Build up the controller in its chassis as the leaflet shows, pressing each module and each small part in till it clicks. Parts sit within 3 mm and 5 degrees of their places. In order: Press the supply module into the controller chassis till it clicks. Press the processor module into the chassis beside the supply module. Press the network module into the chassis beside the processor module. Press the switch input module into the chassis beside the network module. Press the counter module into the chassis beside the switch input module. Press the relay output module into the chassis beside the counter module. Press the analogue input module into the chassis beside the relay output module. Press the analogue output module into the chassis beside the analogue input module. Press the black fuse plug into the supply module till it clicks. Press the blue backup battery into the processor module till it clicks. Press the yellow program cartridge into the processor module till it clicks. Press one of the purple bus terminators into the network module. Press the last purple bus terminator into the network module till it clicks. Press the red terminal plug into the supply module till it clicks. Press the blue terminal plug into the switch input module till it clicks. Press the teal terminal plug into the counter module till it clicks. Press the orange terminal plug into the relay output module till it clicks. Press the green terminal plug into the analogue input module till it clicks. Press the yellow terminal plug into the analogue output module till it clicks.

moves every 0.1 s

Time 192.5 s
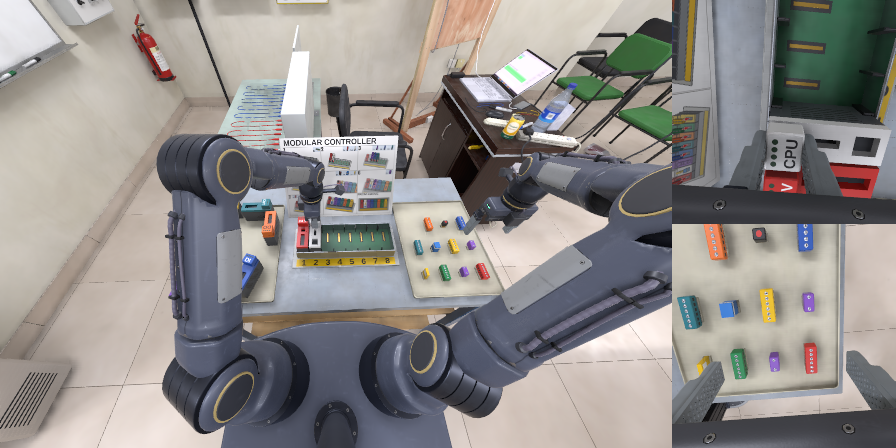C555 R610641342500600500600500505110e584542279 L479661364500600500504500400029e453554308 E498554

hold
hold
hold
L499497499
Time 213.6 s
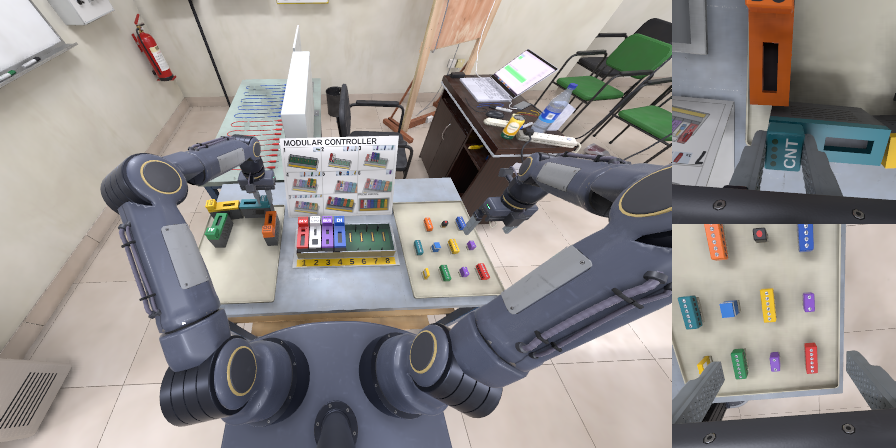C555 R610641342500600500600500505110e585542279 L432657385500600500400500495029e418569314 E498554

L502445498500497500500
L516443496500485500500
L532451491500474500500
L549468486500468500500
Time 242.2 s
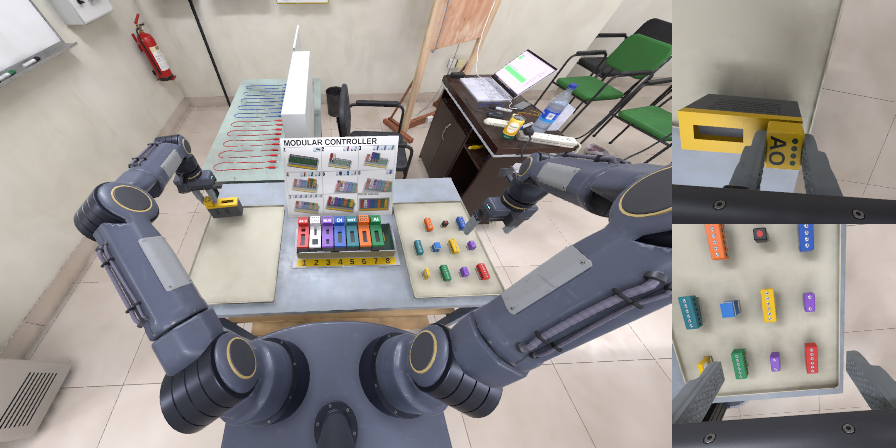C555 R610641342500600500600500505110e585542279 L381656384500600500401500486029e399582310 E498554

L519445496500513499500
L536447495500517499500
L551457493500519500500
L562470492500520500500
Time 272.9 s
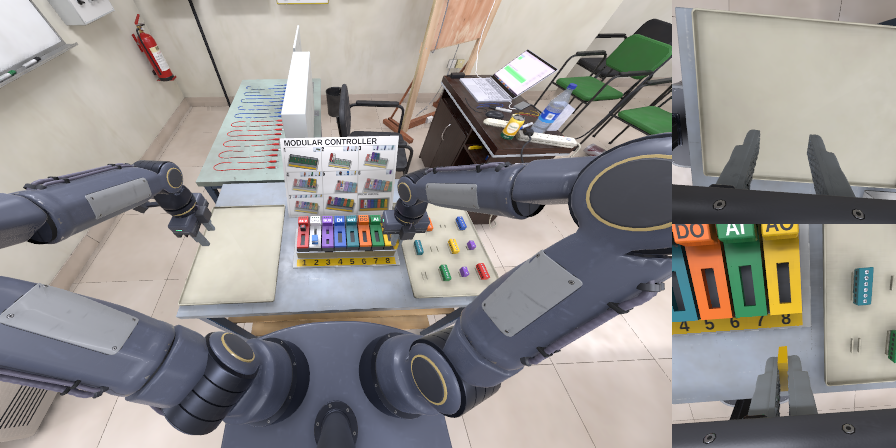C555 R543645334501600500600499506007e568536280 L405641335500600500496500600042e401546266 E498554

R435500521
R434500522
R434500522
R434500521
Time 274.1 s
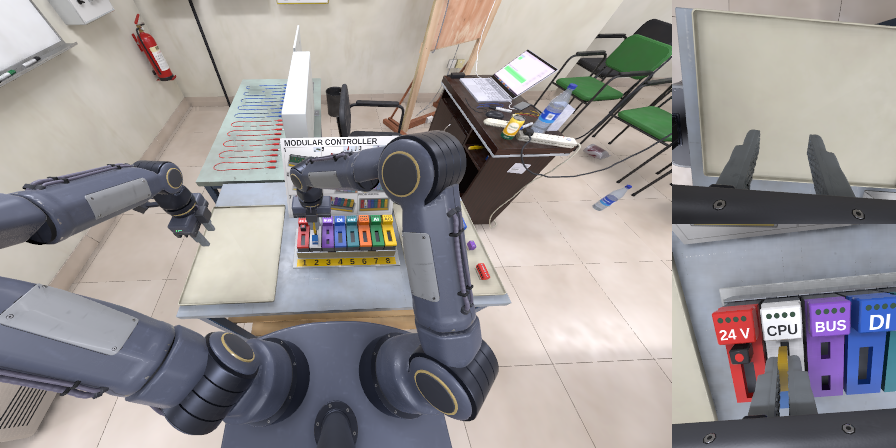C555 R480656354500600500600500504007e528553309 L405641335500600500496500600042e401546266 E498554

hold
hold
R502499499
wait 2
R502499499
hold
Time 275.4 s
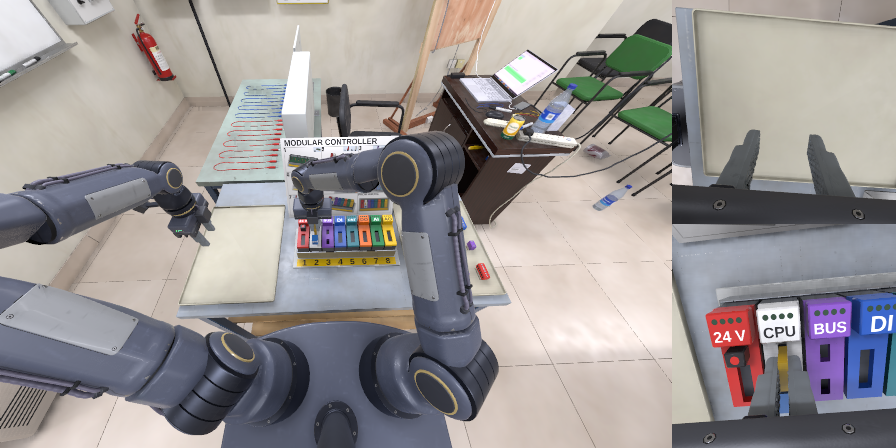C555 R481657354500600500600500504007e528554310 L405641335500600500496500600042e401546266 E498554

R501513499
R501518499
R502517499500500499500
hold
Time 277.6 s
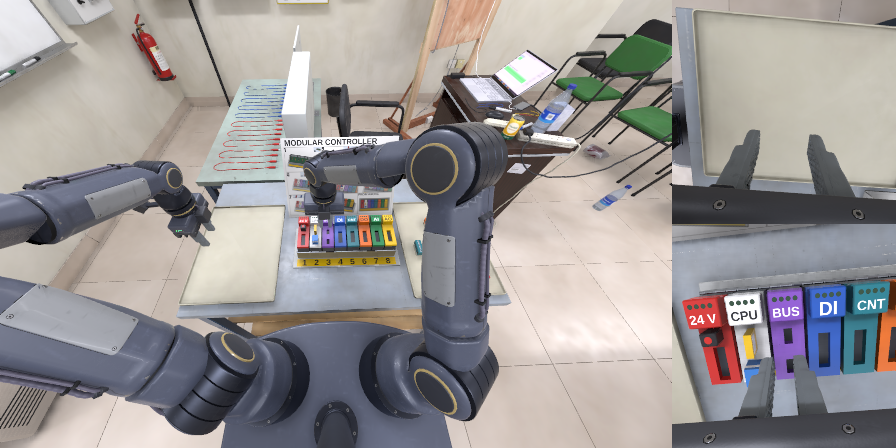C555 R492648352500600501600500504024e536547305 L405641335500600500496500600042e401546266 E498554

R564495484
R566499483
R566500484
R567500483
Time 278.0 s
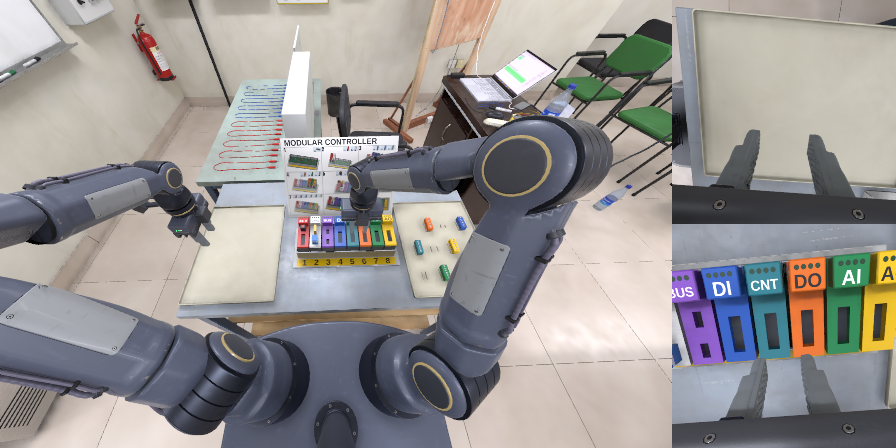C555 R519647345500600501600500504030e553541296 L405641335500600500496500600042e401546266 E498554

R567500483
R565499483
R566499483
R566499483
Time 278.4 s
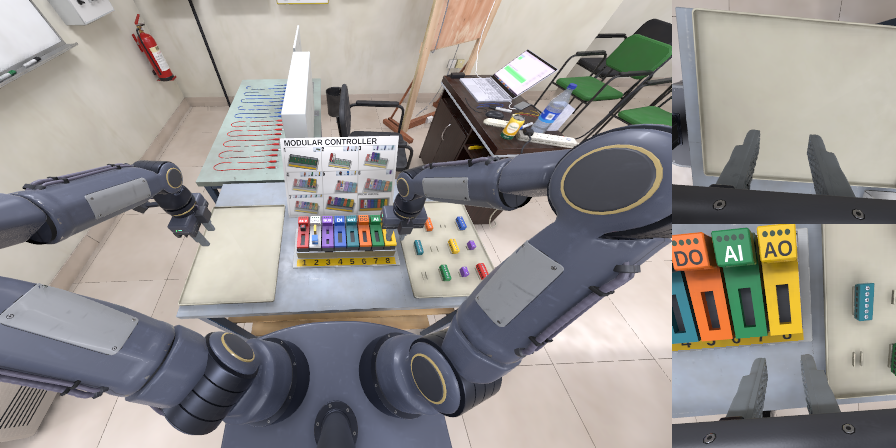C555 R546647339500600501600500504030e567537285 L405641335500600500496500600042e401546266 E498554

R565500484
R566500484
R566500483
R565501483500499500500
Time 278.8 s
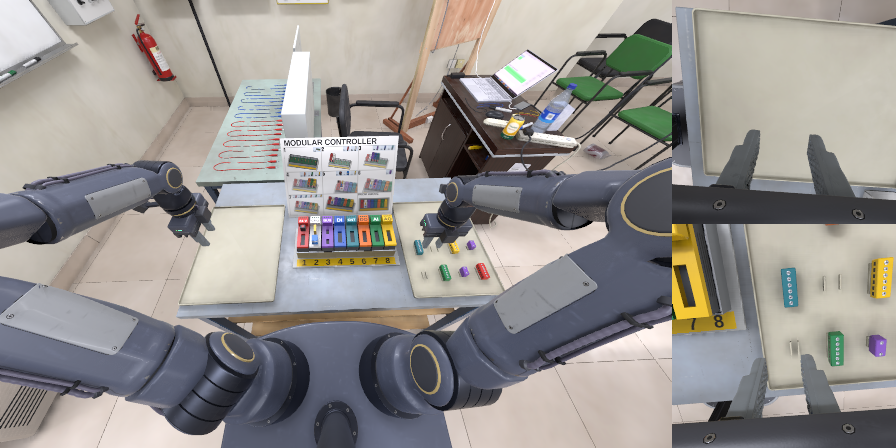C555 R573648333500600501600500504030e575537275 L405641335500600500496500600042e401546266 E498554

R565503484
R565509484
R561518485
R549531487
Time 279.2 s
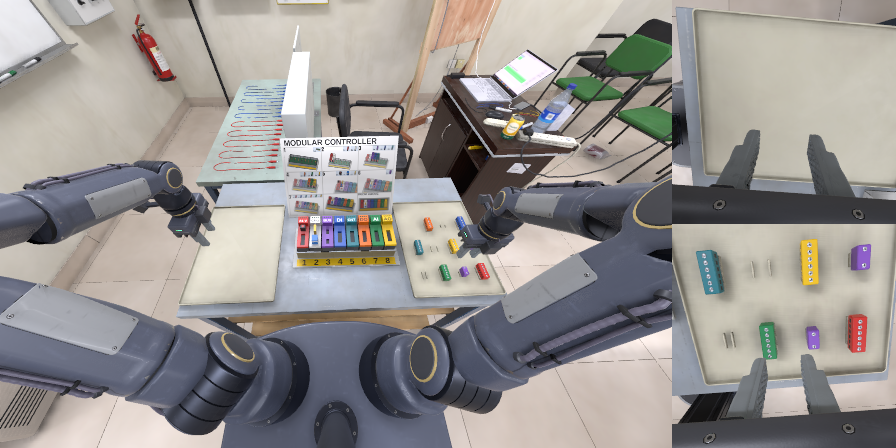C555 R598653327499600501600501505030e580538274 L405641335500600500496500600042e401546266 E498554

R537541490
R519540495500500499500
R507533497
R500519499
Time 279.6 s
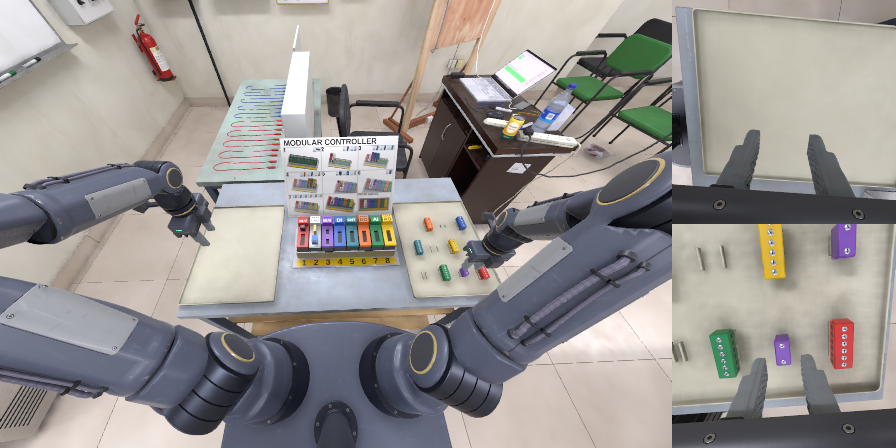C555 R606669325500600500600500505030e585545285 L405641335500600500496500600042e401546266 E498554

hold
hold
hold
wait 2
R499499499
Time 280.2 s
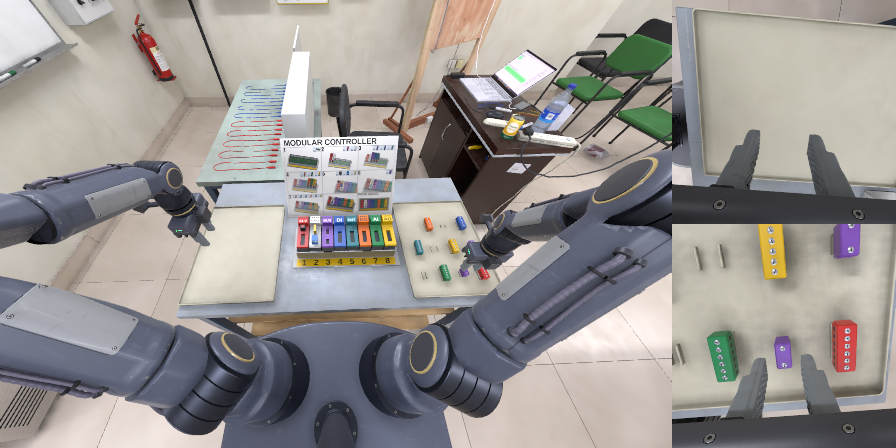C555 R605669326500600500600500505030e586545286 L405641335500600500496500600042e401546266 E498554

R498499499
hold
R500500500
hold
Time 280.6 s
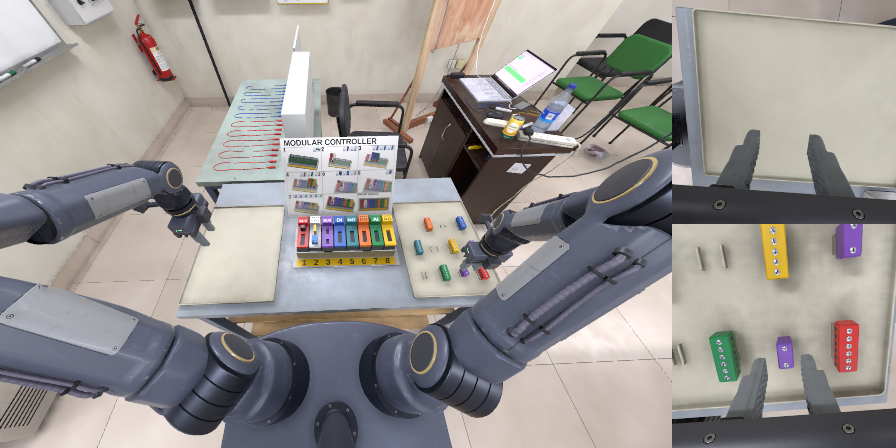C555 R605669326500600500600500505030e586545286 L405641335500600500496500600042e401546266 E498554

hold
R501509499
R501518499
R501521500
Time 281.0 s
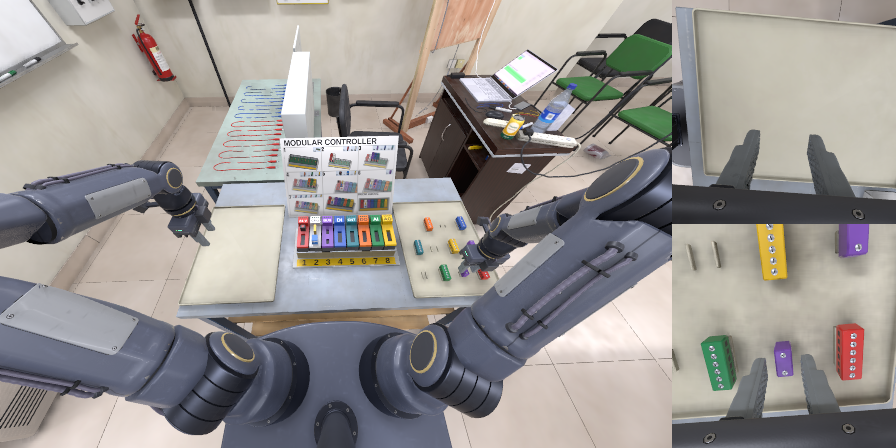C555 R605674326500600500600500505030e587547289 L405641335500600500496500600042e401546266 E498554

R500517500500499500470
R500510499
hold
hold
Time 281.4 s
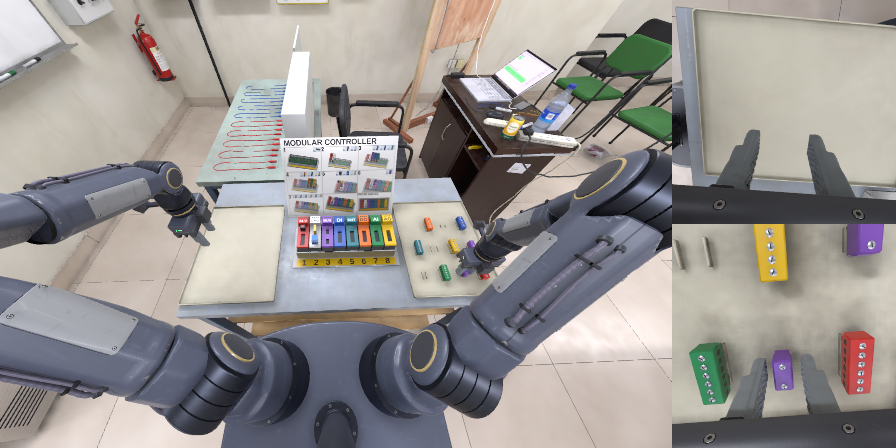C555 R605678326500600500600500506023e588550293 L405641335500600500496500600042e401546266 E498554

hold
hold
R500497499
R500488499
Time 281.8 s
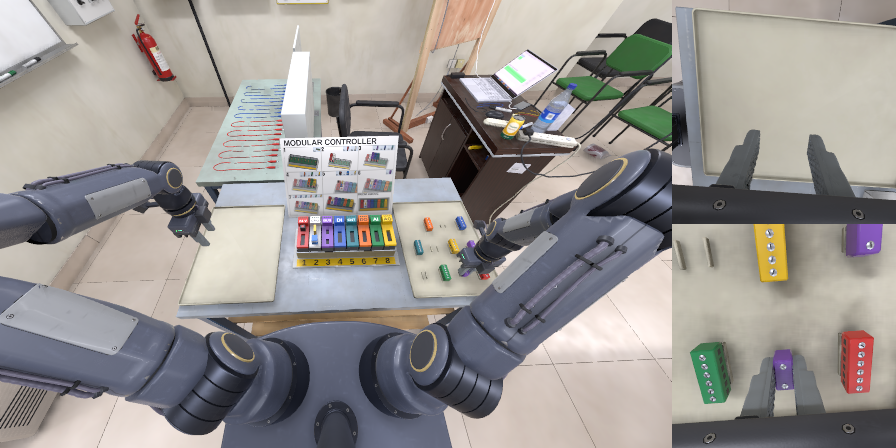C555 R605677326500600500600500506015e588550292 L405641335500600500496500600042e401546266 E498554

R500477499
R499464500
R495455500
R483450504
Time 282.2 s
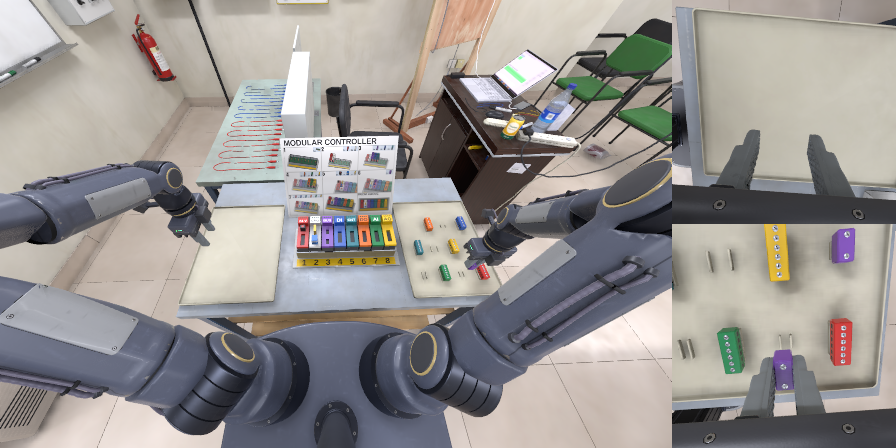C555 R604662326500600500600500506015e584543283 L405641335500600500496500600042e401546266 E498554

R469451507
R455460511
R445472514500501501500
R440484516
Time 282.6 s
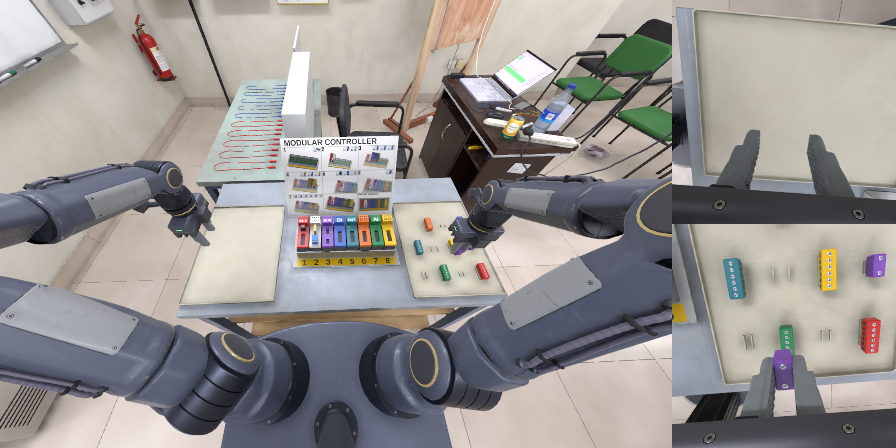C555 R585647331500600501600500505015e578537273 L405641335500600500496500600042e401546266 E498554

R437490516
R437495516500500500500
R438498516
R438500516
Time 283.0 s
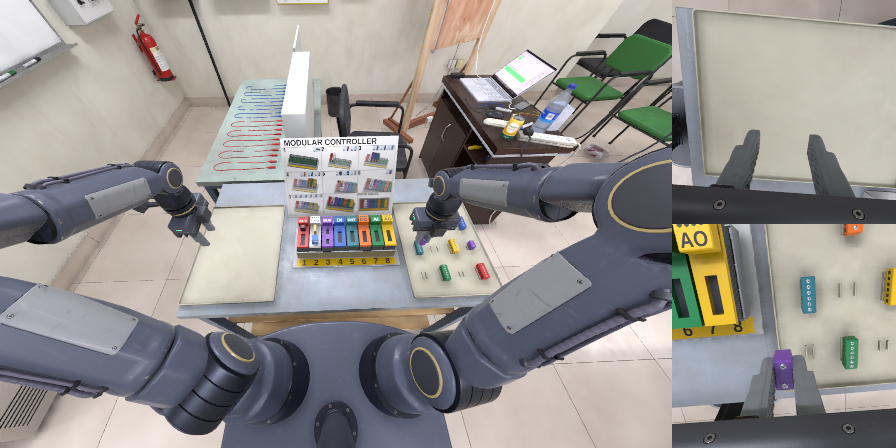C555 R559645338500600500600500505015e573537277 L405641335500600500496500600042e401546266 E498554

R436500516
R436499516
R436499516
R438500516
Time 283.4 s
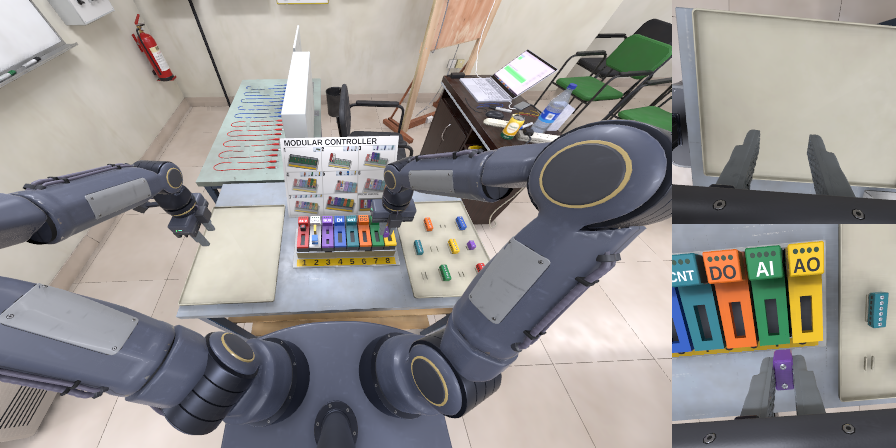C555 R533645344500600500600500505015e564538288 L405641335500600500496500600042e401546266 E498554

R438500515
R437499516e468511527
R437499516
R439501515
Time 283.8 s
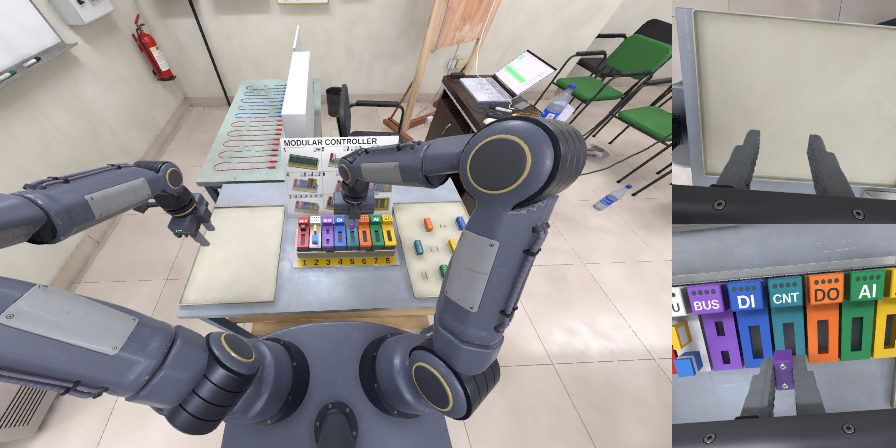C555 R507645351500600500600500504015e550542299 L405641335500600500496500600042e401546266 E498554

R443505514
R457515511
R473524507
R489525503
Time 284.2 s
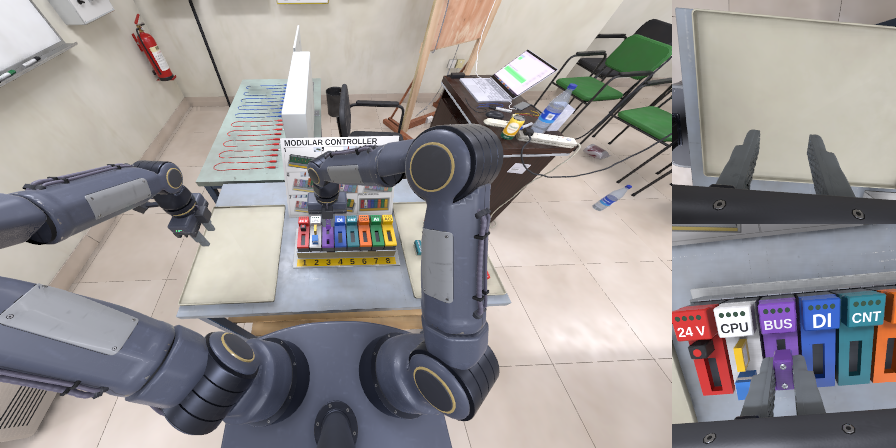C555 R492651355500600500600500505015e537549307 L405641335500600500496500600042e401546266 E498554

R498519500
R502510499
hold
R501500499500501500500
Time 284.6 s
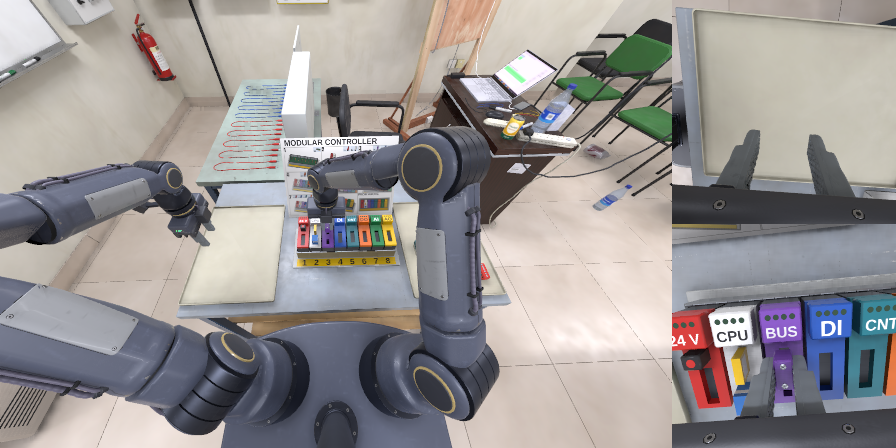C555 R491656355500600500600500504015e535551309 L405641335500600500496500600042e401546266 E498554

hold
R501499499
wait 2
R502499499
hold
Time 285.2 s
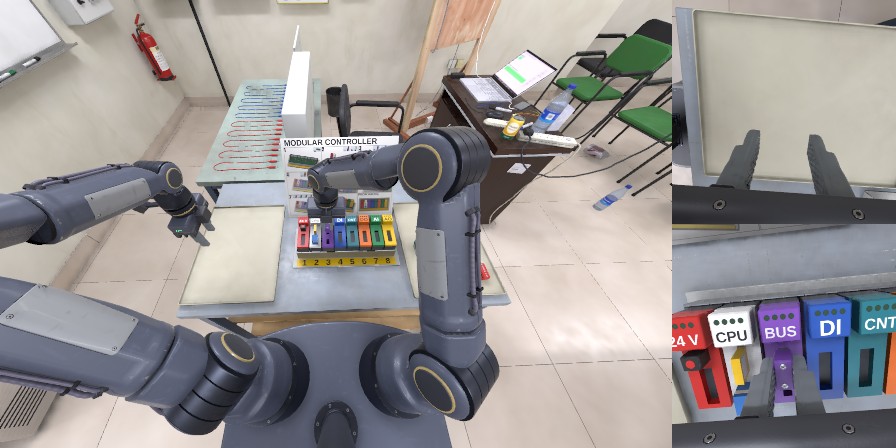C555 R491656355500600500600500504015e535551309 L405641335500600500496500600042e401546266 E498554

hold
hold
R501500498
R501502498500499500500
R501504498
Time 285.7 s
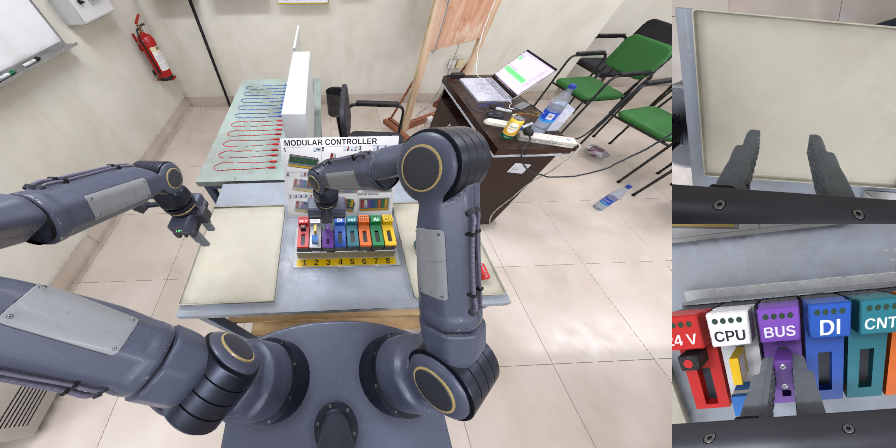C555 R491657355500600500600500504015e535551309 L405641335500600500496500600042e401546266 E498554

R501506499
R501512499
R501518499
R501515499
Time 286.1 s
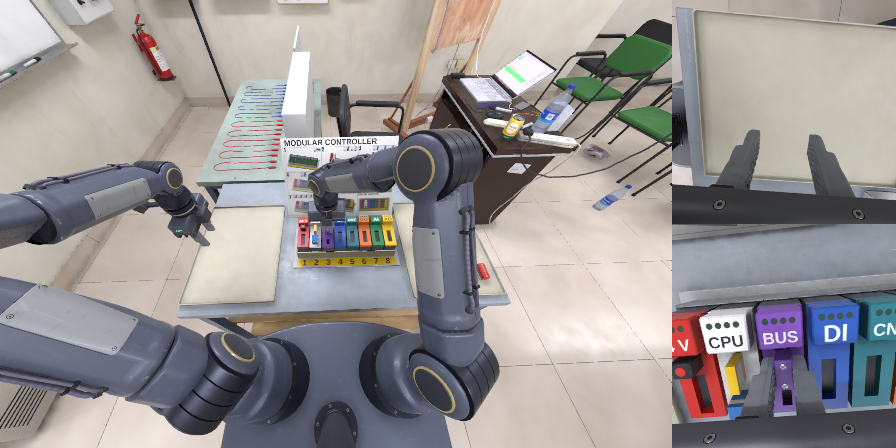C555 R491660355500600500600500505015e534553311 L405641335500600500496500600042e401546266 E498554

hold
R502504498
R502499498
R502497498
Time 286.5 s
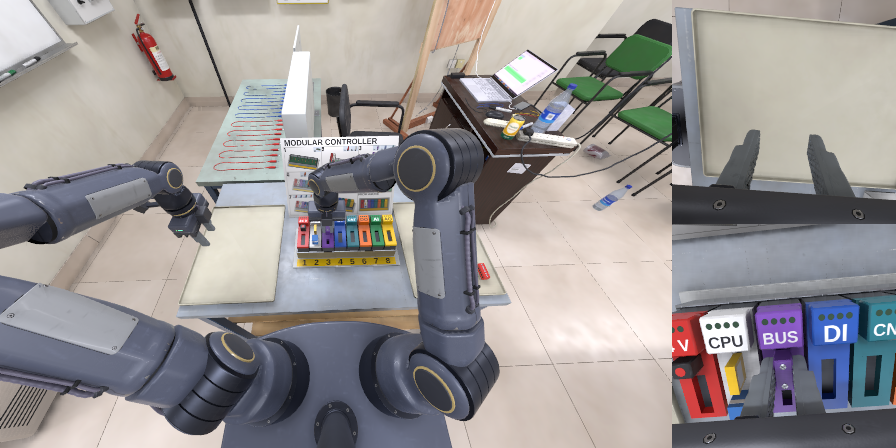C555 R491660355500600500600500505015e534553310 L405641335500600500496500600042e401546266 E498554

hold
hold
hold
R501497498500500500510
R501497498500500500509
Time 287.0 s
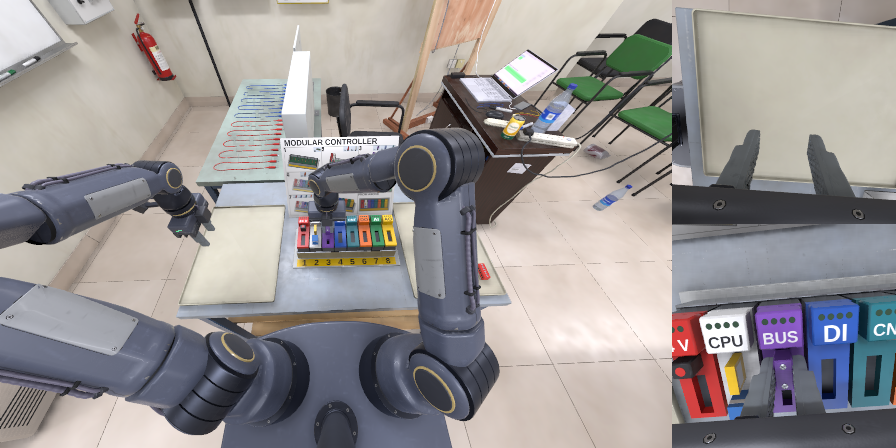C555 R491660355500600500600500505015e534553310 L405641335500600500496500600042e401546265 E498554

hold
hold
R501496500
R502483500
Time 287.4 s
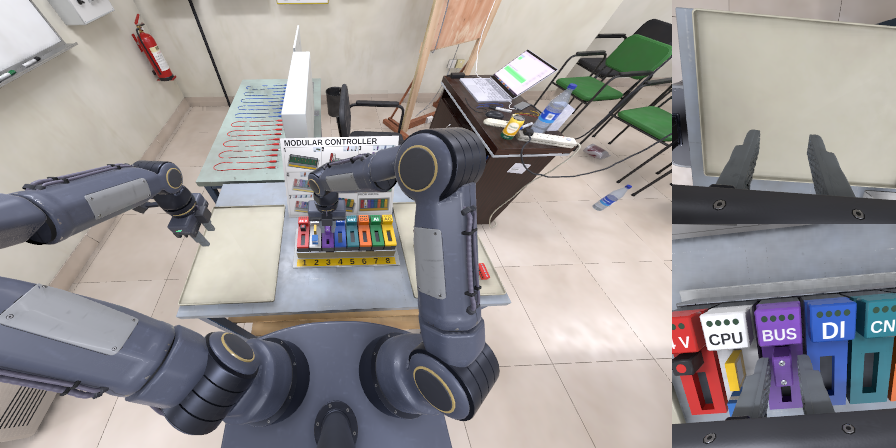C555 R491659355500600500600500505024e534552310 L405641335500600500496500600042e401546266 E498554

R506470500500500500506
R525468498
R546477497
R562487497
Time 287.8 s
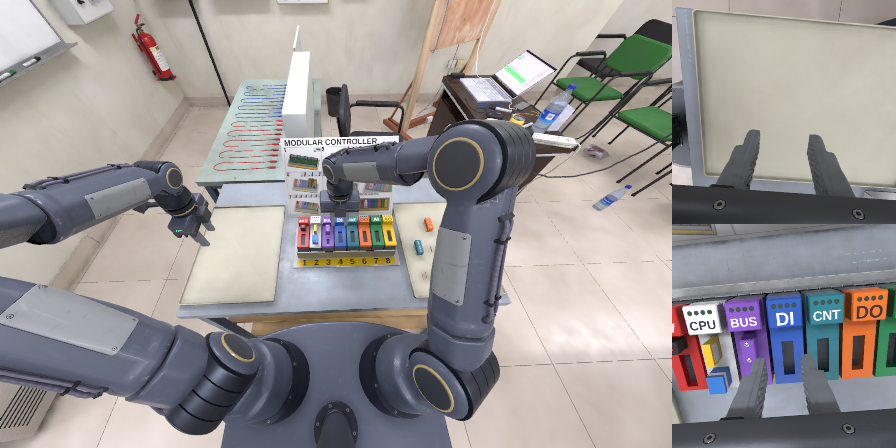C555 R503648354500600500600500505030e543546304 L405641335500600500496500600042e401546266 E498554

R566495497
R569499497
R568500497
R569500496
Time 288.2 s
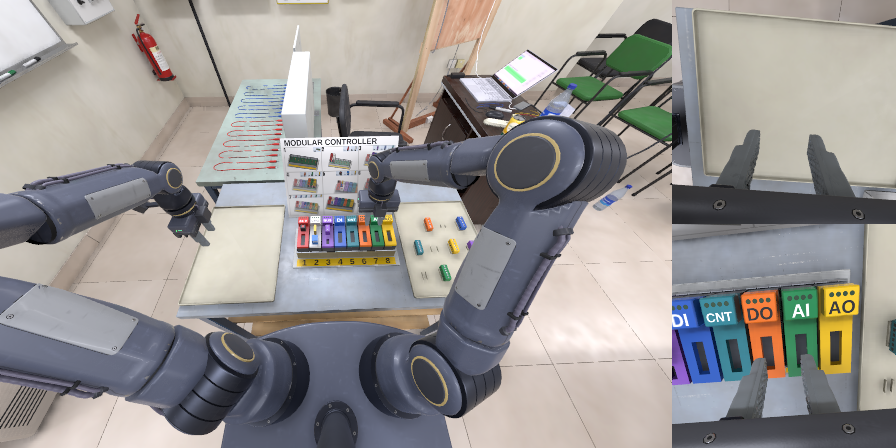C555 R528647354500600500600500505030e558542298 L405641335500600500496500600042e401546266 E498554

R568500496
R568500497
R568499497
R568499496
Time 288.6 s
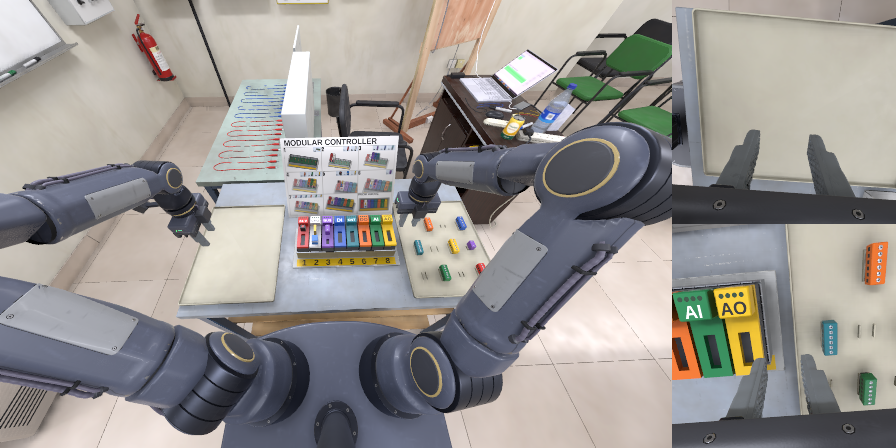C555 R559647353500600500600500505030e570542292 L405641335500600500496500600042e401546266 E498554

R569499496
R566500497
R568500497
R568501497
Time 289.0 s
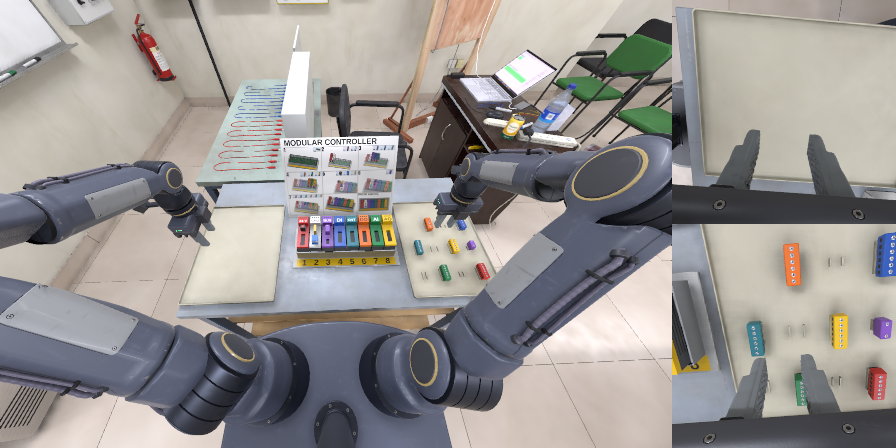C555 R587648352500600500600500505030e578543289 L405641335500600500496500600042e401546266 E498554

R567503497
R565509497
R563518496
R551531497
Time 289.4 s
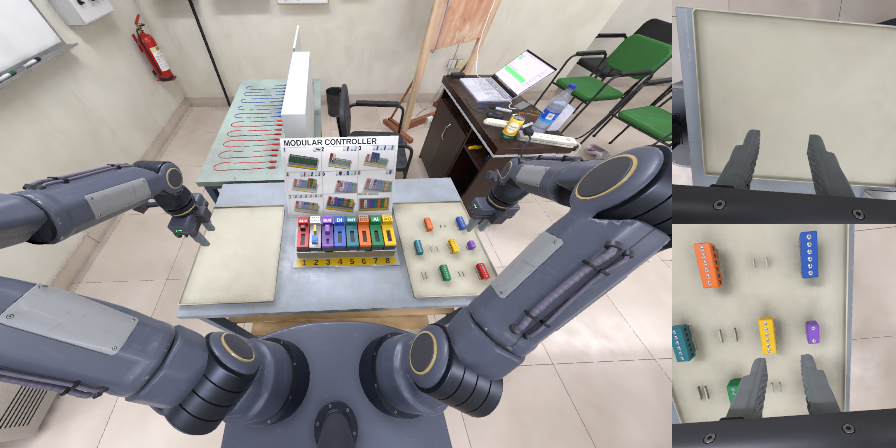C555 R613653352499600500600501505030e586548292 L405641335500600500496500600042e401546266 E498554

R538541497
R520541498
R506533499
R500519500
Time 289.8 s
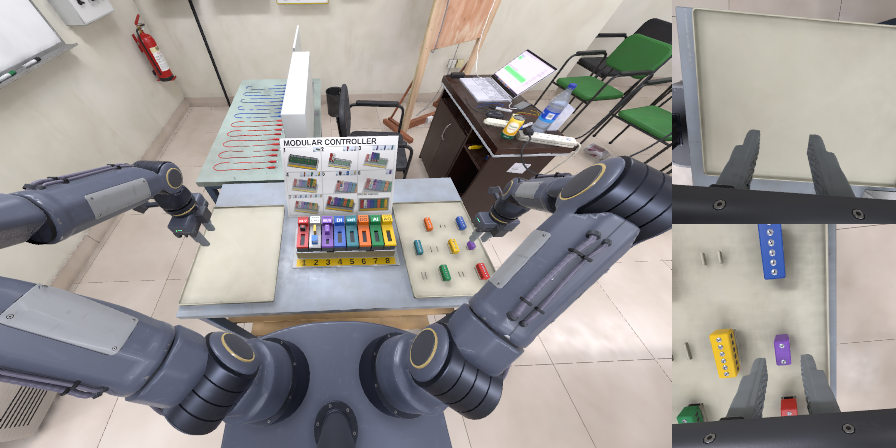C555 R620669351500600500600500505030e593557299 L405641335500600500496500600042e401546266 E498554

hold
R500499499
hold
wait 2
R499499499
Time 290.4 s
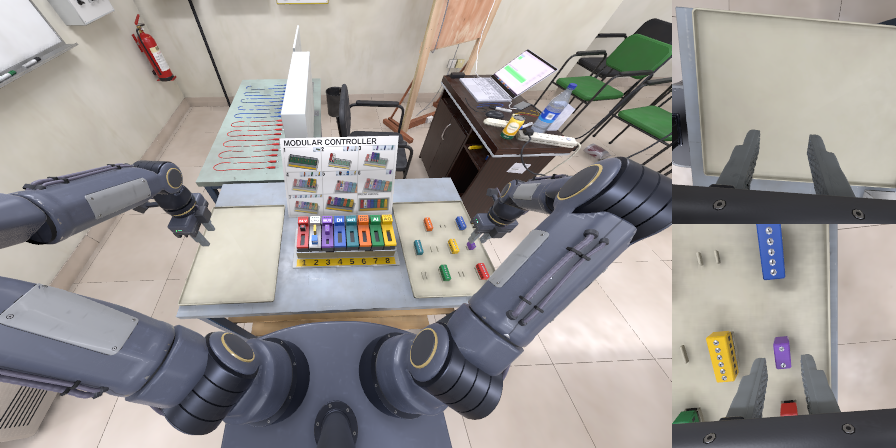C555 R620669351500600500600500505030e593558299 L405641335500600500496500600042e401546266 E498554

R498499499
hold
hold
hold
R500509500
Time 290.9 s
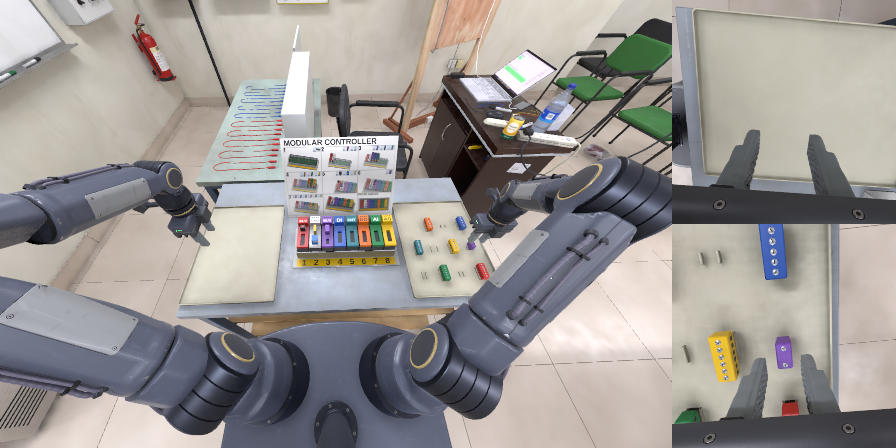C555 R620669351500600500600500505030e593558299 L405641335500600500496500600042e401546266 E498554

R500518500500499501500
R500522500
R500518499501500500470
R499510499
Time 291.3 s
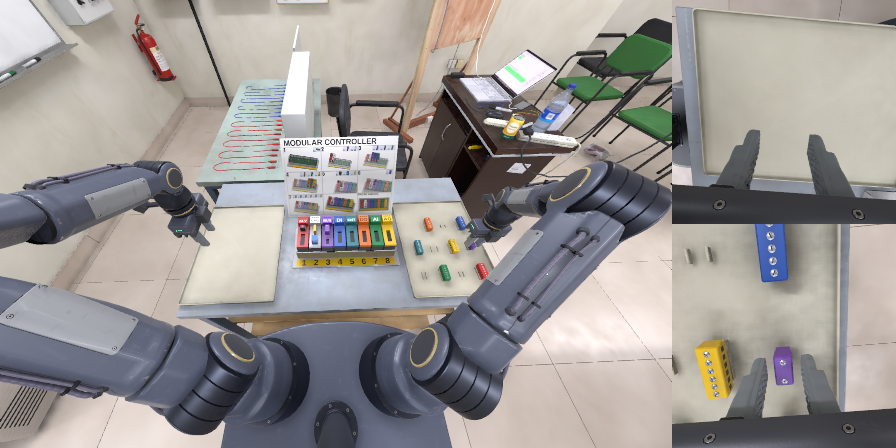C555 R620677352499600500600501505030e595562302 L405641335500600500496500600042e401546266 E498554

R500503499500500500500
R500499499
hold
hold
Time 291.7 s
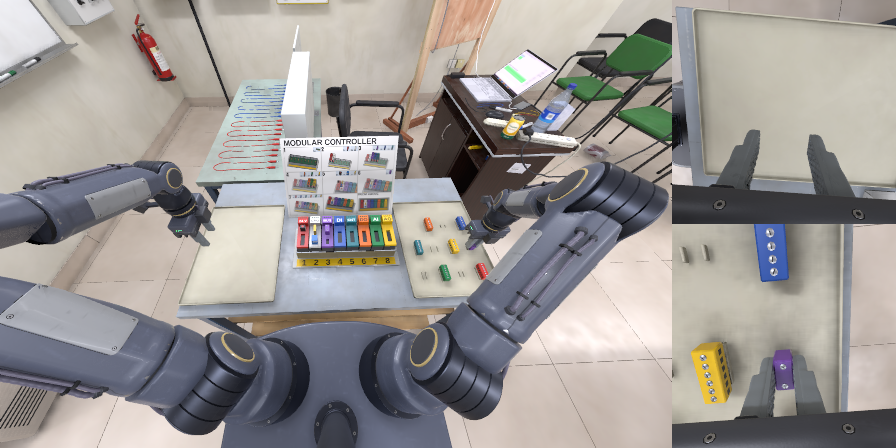C555 R620678351499600500600501505015e595563303 L405641335500600500496500600042e401546266 E498554

R500497499
R500487499
R499475500
R498460500
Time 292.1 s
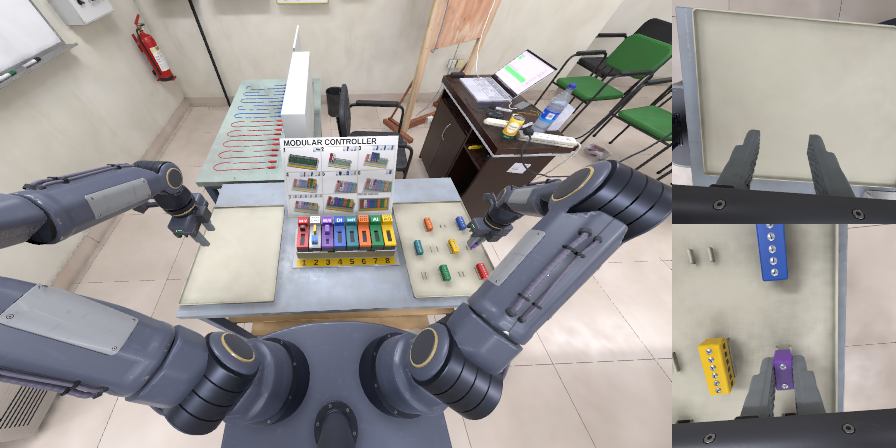C555 R620673351499600500600501505015e594560301 L405641335500600500496500600042e401546266 E498554

R493450499
R478448498
R461452498
R446463497
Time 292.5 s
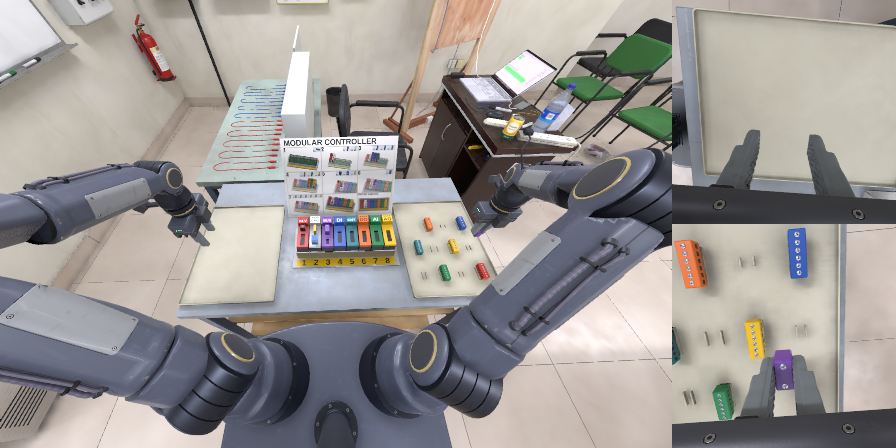C555 R611653351499600501600501505015e587549292 L405641335500600500496500600042e401546266 E498554

R438475497
R432485497
R432492497
R432497496
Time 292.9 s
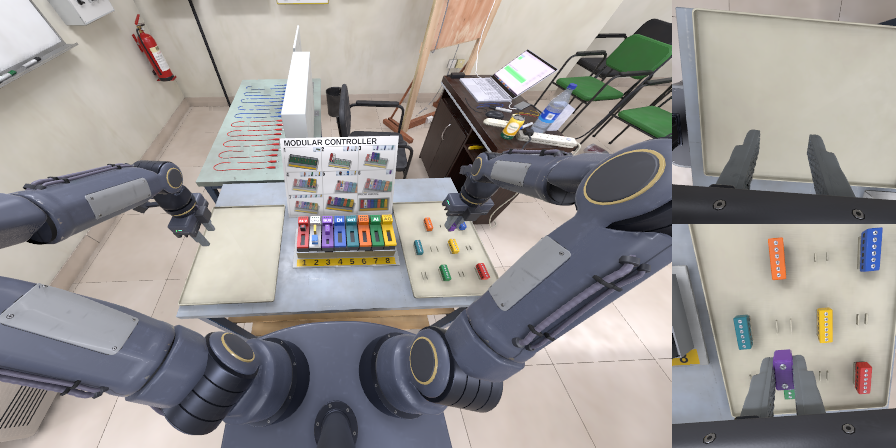C555 R585645350500600500600500505015e579542286 L405641335500600500496500600042e401546266 E498554

R432499496
R432499496
R429500497500501500500
R431500497
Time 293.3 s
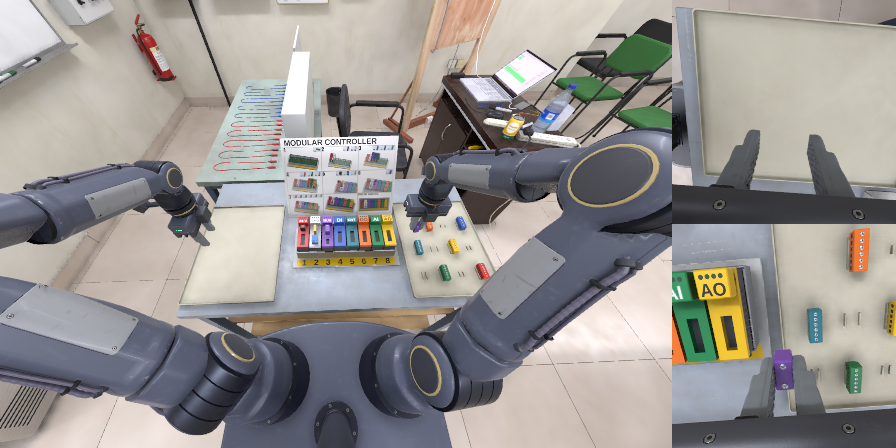C555 R557645349500600500600500505015e571540287 L405641335500600500496500600042e401546266 E498554

R431499497
R431499496
R431499496
R430500496
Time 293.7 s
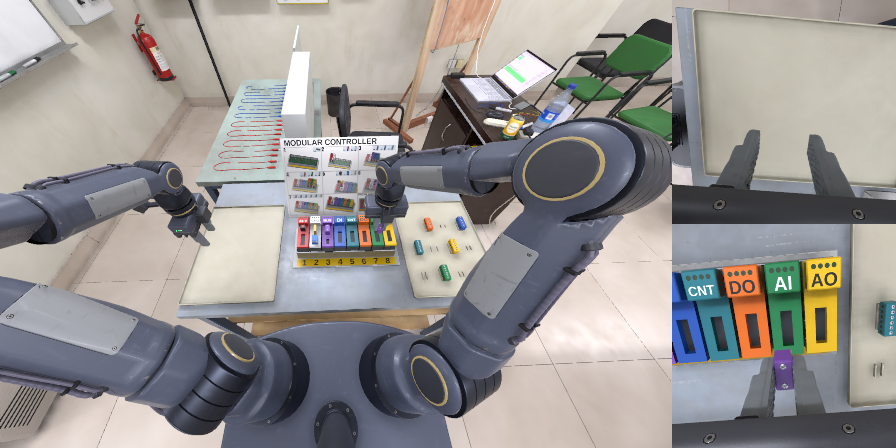C555 R528645347500600500600500504015e560540293 L405641335500600500496500600042e401546266 E498554

R431500497e469507518
R431501497
R438503497
R449513497
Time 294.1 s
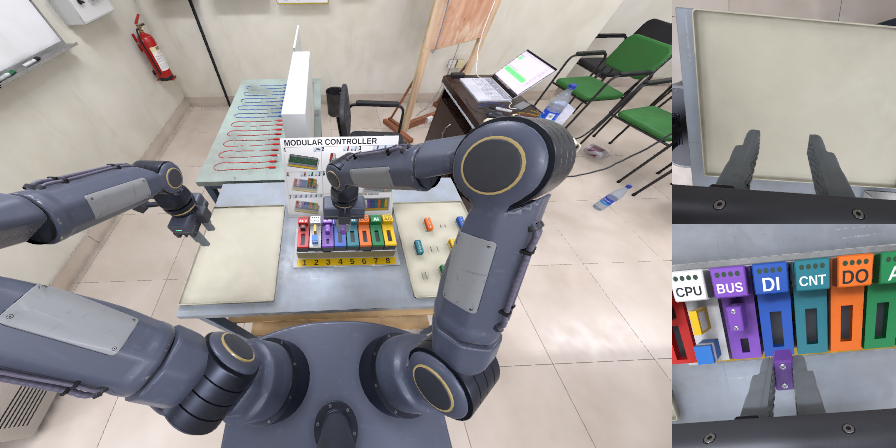C555 R500646346500600500600500504015e546543300 L405641335500600500496500600042e401546266 E498554

R467523497
R485525499
R496521499
R501512499
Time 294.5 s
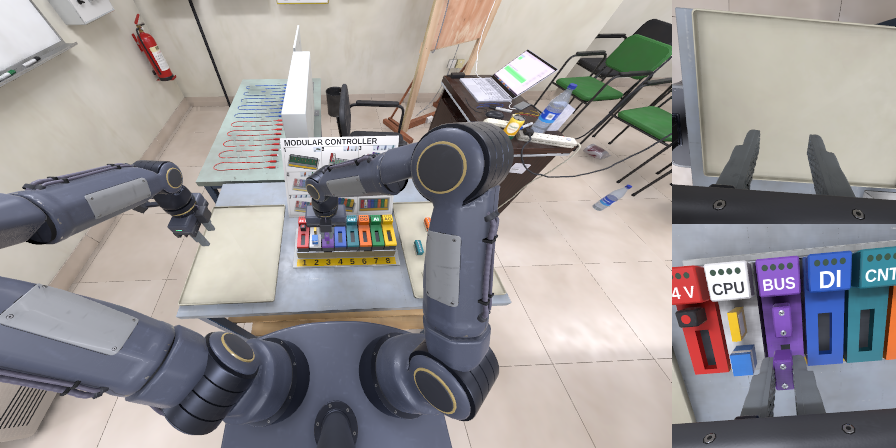C555 R491655345500600500600500504015e537547305 L405641335500600500496500600042e401546266 E498554

R502504499
hold
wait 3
R502499499
hold
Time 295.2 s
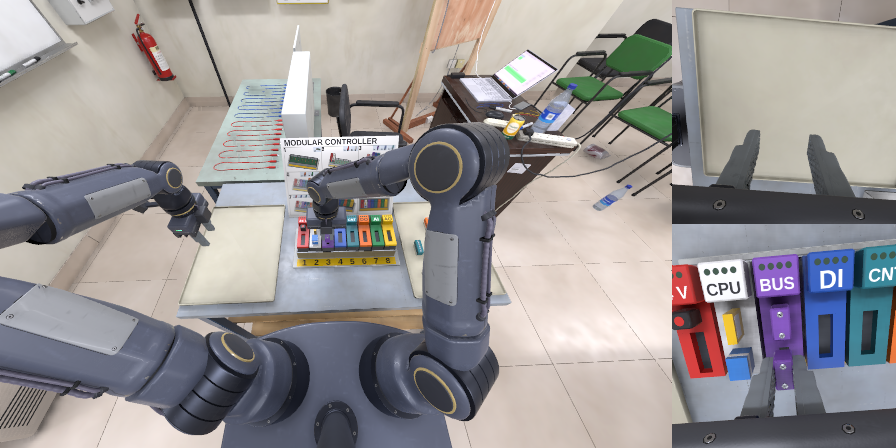C555 R491656345500600500600500504015e537548305 L405641335500600500496500600042e401546266 E498554

hold
hold
R501501500
R501503500501501500500
R501504499
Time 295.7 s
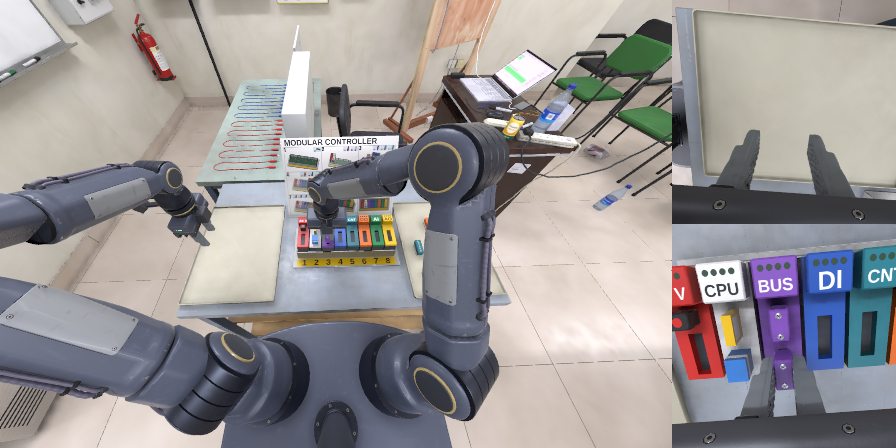C555 R491657345500600501600500504015e537548305 L405641335500600500496500600042e401546266 E498554

R501506498
R501513499
R502518499
R501513499
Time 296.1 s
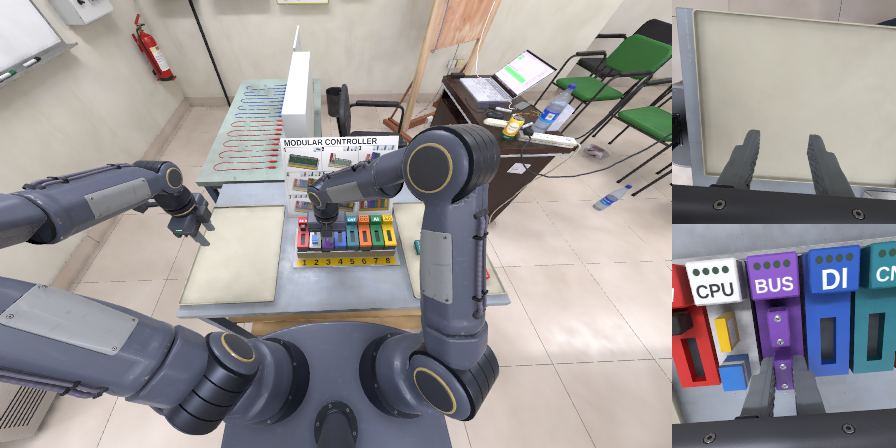C555 R491660345500600501600500503015e536549307 L405641335500600500496500600042e401546266 E498554

R502511500
R502505500
R502500499
R502498499
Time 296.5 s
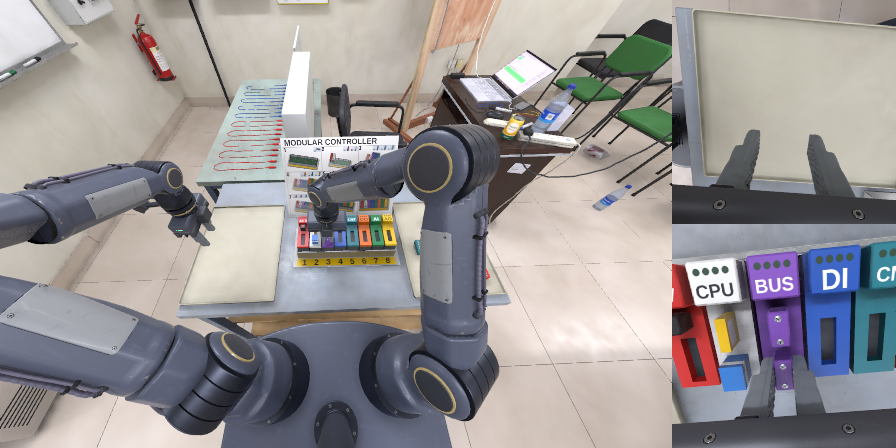C555 R491660345500600501600500503015e536549307 L405641335500600500496500600042e401546266 E498554

hold
hold
hold
R502498499500500500510
R502498499500500500509
